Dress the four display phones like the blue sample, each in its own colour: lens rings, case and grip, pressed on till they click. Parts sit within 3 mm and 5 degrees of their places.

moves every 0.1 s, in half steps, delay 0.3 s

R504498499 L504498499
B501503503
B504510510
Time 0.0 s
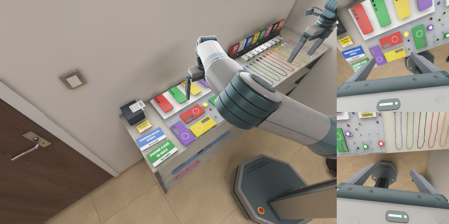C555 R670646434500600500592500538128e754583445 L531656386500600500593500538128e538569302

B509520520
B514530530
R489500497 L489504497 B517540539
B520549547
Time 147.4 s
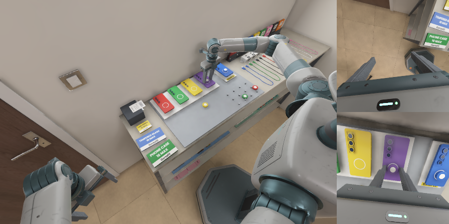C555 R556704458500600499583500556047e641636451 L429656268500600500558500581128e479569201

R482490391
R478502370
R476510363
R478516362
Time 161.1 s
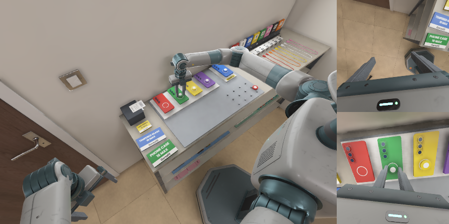C555 R507702424500600500594500534034e590645442 L429656267500600500558500581128e479569201

R501522499
R503524500
R503534500
R504542501
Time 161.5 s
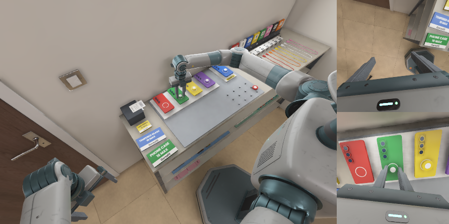C555 R507704423500600500594500534034e590646442 L429656267500600500558500581128e479569201

R504544501
R504542501
R504520501
R504498501
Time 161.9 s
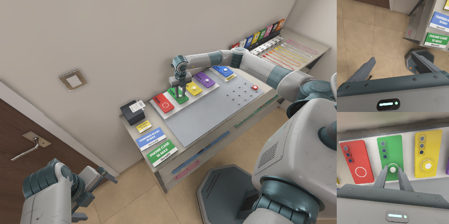C555 R507705423499600501594501534035e590646441 L430656267500600500558500581128e479569201

R504492501
hold
hold
hold
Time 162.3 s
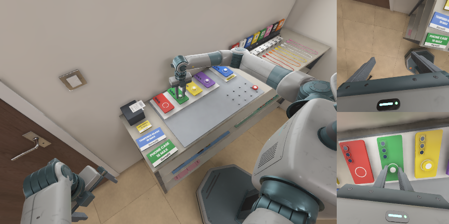C555 R507705423500600500594500534035e590646442 L429656268500600500558500581128e479569201

hold
hold
R503494500500500500513
R503496500
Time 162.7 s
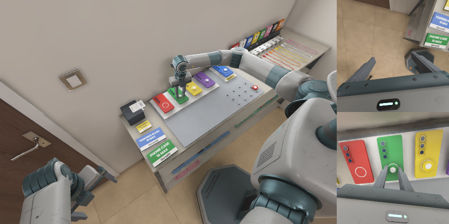C555 R507705423500600500594500534034e590646442 L429656267500600500558500581128e479569201

hold
hold
R507492501
R514474503
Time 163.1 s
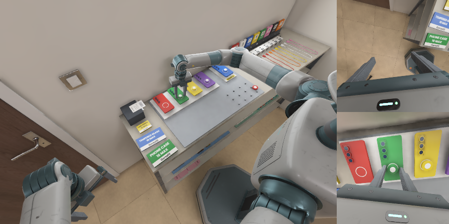C555 R507704423500600500594500534047e590646442 L429656267500600500558500581128e479569201

R541462506500496500500
R579466513500490500500
R616478518500486500500
R639488523500484500500
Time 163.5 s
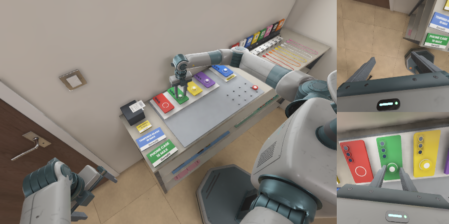C555 R508703424500600500594500534047e590645442 L429656267500600500558500581128e479569201

R648496523500484500500
R648500523499484499500
R648502523499484499500
R646504521499484499500
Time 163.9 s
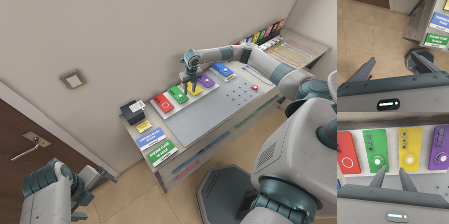C555 R528699427499600500591500542047e610643448 L429656267500600500558500581128e479569201

R646504521499484499500
R649504521499484499500
R648506523500484500500
R648506523500484500500
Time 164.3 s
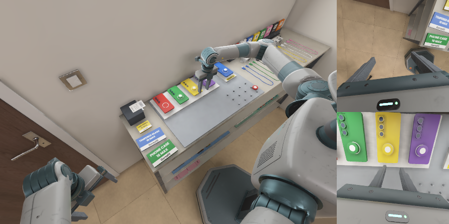C555 R551700431499600500587501550047e634641451 L429656267500600500558500581128e479569201

R646508521501484499500
R647508520500484497500
R646508521500484497500
R646508521499484499500
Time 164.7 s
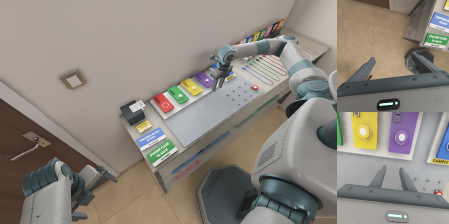C555 R574701435499600500582501557047e659635448 L429656268500600500558500581128e479569201

R646508521500484500500
R646510521500484500500
R646510521500484500500
R645512520500484500500
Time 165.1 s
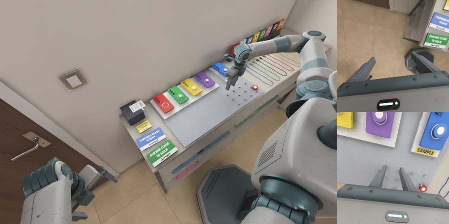C555 R594702438500600500577500563047e676629442 L429656268500600500558500581128e479569201

R643512521500484500500
R642516520501484499500
R626516519501486499500
R601516514501488499500
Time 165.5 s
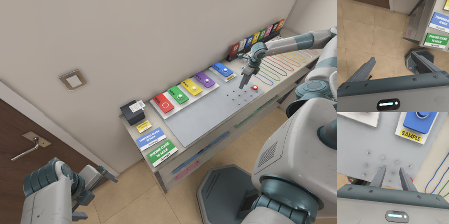C555 R617704441499600500571501570047e697616429 L429656268500600500558500581128e479569201

R565512510
R535506504
R516502501
hold
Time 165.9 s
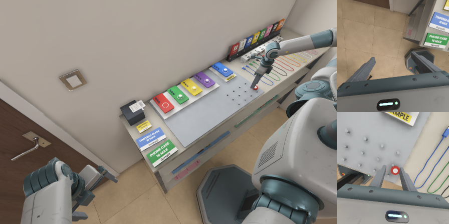C555 R636707444500600500566500575047e708604417 L429656268500600500558500581128e479569201

R503498500500500500500
hold
hold
R500514497
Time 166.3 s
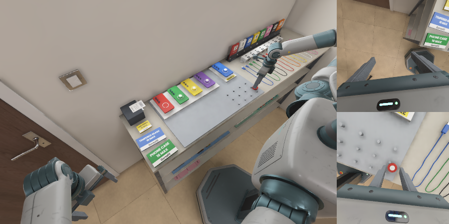C555 R639708445500600500565500576047e709602415 L429656268500600500558500581128e479569201

R500528494
R500534494
R500530494
R500518497
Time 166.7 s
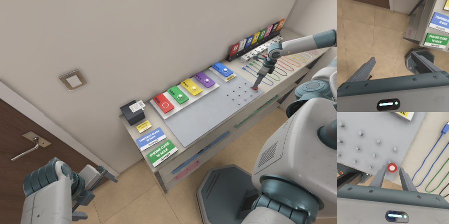C555 R639709445500600500565500576047e709602415 L429656268500600500558500581128e479569201

hold
hold
R501498499500500500477
hold
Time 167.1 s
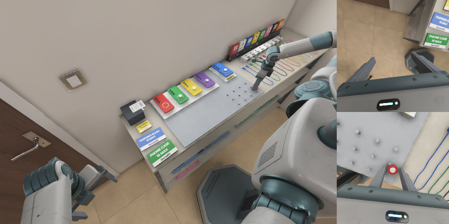C555 R639713444500600500565500576047e708604417 L429656268500600500558500581128e479569201

R501498499
hold
R500496497
R497476497
R487454493
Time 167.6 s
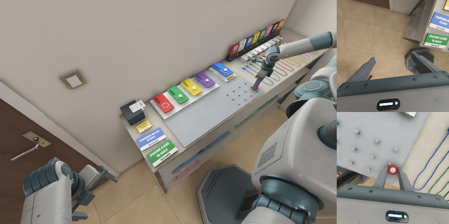C555 R639714444500600500565500576035e708604417 L429656268500600500558500581128e479569201

R452440487500502500500
R413438478500504500500
R381448471500506500500
R365458467500506500500
R358470466500506500500
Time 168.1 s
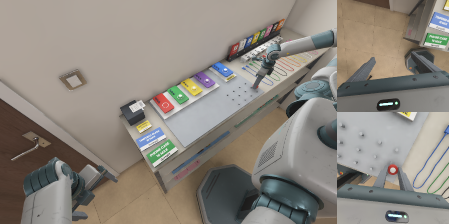C555 R635707443500600500565500576035e707604418 L429656268500600500558500581128e479569201

R356476464500506500500
R355482463499508501500
R355486463
R354488465499508501500e353588575
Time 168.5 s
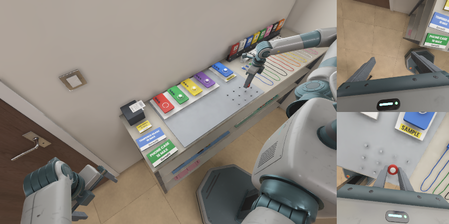C555 R614701439500600500568500573035e694616431 L429656268500600500558500581128e479569201

R354490465501506501500
R354492465501508501500
R354492462501506501500
R354494462500506500500
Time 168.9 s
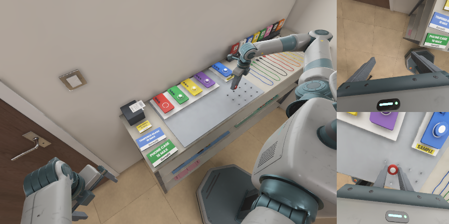C555 R594699434500600499570501571035e678628441 L429656268500600500558500581128e479569201

R354496462500506500500
R354498462501508501500
R354498462501508501500
R354498462501508501500
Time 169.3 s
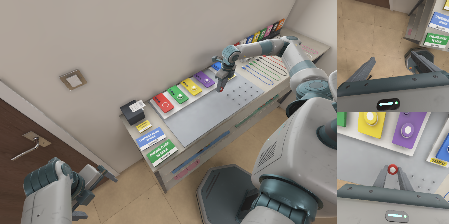C555 R570698428500600500573500568035e652639449 L429656268500600500558500581128e479569201

R355498463501506501500e344512486
R354502462500506503500e348488482
R355502463500506503500e352482474
R354502465500508503500
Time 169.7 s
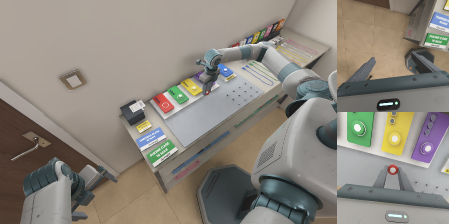C555 R546698422501600500576500565035e625646450 L429656268500600500558500581128e479569201

R354502465
R354504465501508501500
R354506465501506501500
R356510464501508501500
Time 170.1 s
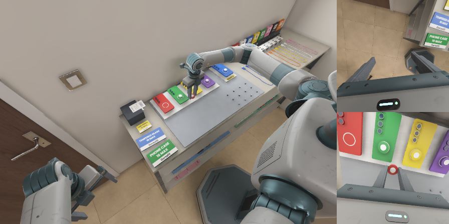C555 R523698416501600499578500562035e601644446 L429656267500600500558500581128e479569201

R362510467
R388512472500506503500
R416512480
R452508490
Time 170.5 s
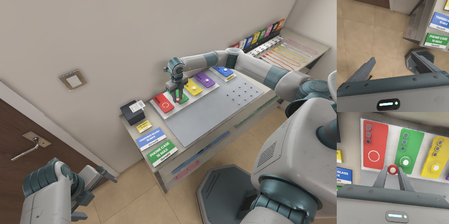C555 R499700411501600500581499559035e579644437 L429656267500600500558500581128e479569201

hold
hold
hold
hold
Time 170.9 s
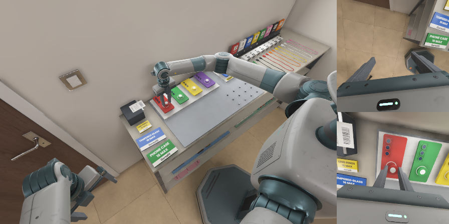C555 R483702407501600500582500557035e565643428 L429656267500600500558500581128e479569201

hold
R501506499
R503514500
R503520500
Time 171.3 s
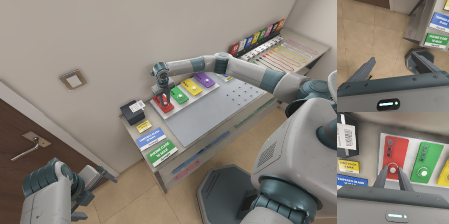C555 R482702407500600500582500557035e565643427 L429656267500600500558500581128e480569201

R503520500
R503522500
R503524500
R503534500
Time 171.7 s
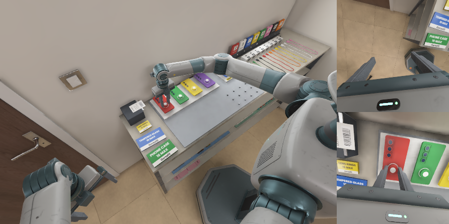C555 R482704407500600500582500557035e565644427 L429656267500600500558500581128e479569201

R503542500
R503546500
R503544500
R503522500
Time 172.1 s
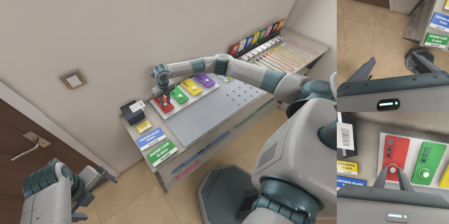C555 R482705407500600500582500557035e564645427 L430656267500600500558500581128e479569201

R503500500
R503494500
R503494500500500500500
hold
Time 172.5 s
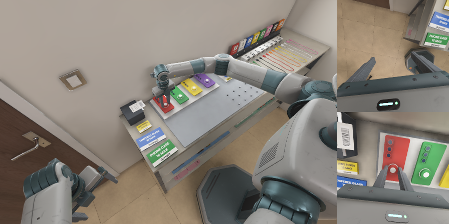C555 R482705407500600500582500557035e564644427 L429656267500600500558500581128e479569201

hold
hold
hold
R503496500500500500512
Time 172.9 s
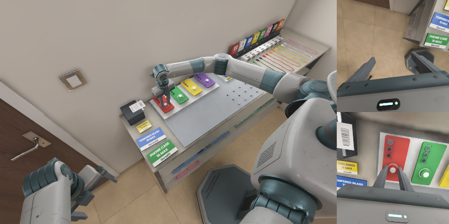C555 R482705407500600500582500557035e565644427 L429656267500600500558500581128e479569201

R503498500
hold
R503496500
R503478500
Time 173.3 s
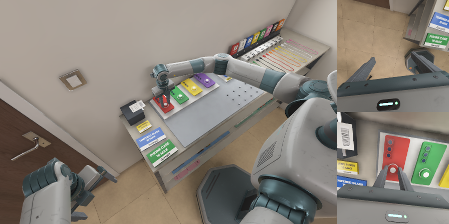C555 R482705407500600500582500557047e565644427 L429656267500600500558500581128e480569201

R508454500501500501536
R524420498
R542396496500500500512e519442527
R566388495e540422542
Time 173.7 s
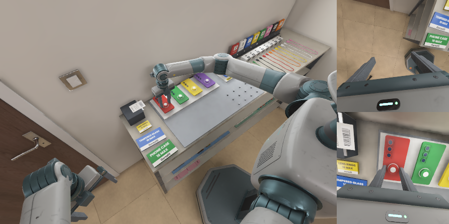C555 R482703407500600500582500557062e564644427 L429656267500600500558500581128e479569201

R582396493e550420546
R579418493e552428541
R566444495e544442532
R542468496e529456519
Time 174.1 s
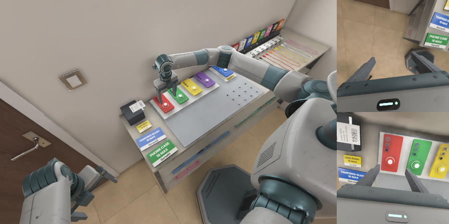C555 R488688406500600500582500557090e568636431 L429656267500600500558500581128e480569201

Re510478507
hold
hold
hold
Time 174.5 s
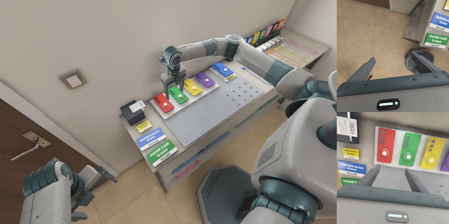C555 R498679405500600500582500557090e576624438 L429656267500600500558500581128e479569201

hold
hold
hold
hold
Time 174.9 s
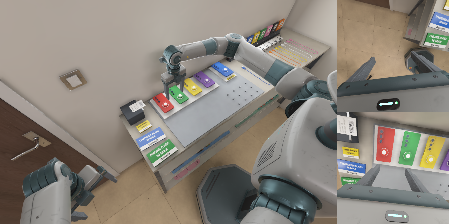C555 R498679405500600500582500557090e576624438 L429656267500600500558500581128e479569201

hold
hold
hold
hold
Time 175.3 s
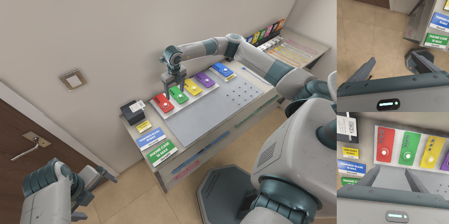C555 R498679405500600500582500557090e576624438 L429656267500600500558500581128e480569201

hold
hold
hold
hold
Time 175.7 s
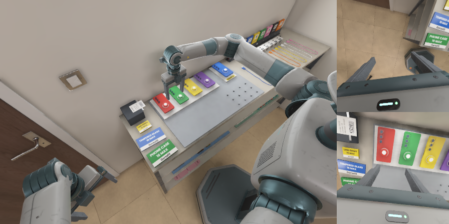C555 R498679405500600500582500557090e576624438 L429656267500600500558500581128e480569201

done
